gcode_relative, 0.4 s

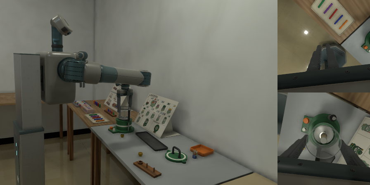R 587 65 926, 0 0 -100, 99 10 0, 100. L 392 436 1076, 0 0 -100, 67 -74 0, 16. Base. Camera -354 -1345 1348, 60 78 -16, 80 -60 4

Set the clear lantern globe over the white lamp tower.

T1 G91 G1 X-0.1 Y0.7 Z-3.0 A0.0 B0.0 C0.0 S90.3
